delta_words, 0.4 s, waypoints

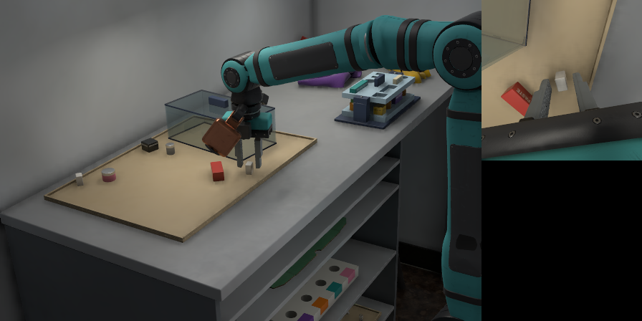R -19 700 1540, 0 100 0, 97 0 -24, 34. Base. Camera 735, -2 41 91, 100 6 0

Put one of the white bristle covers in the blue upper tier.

R down 3 B500500500
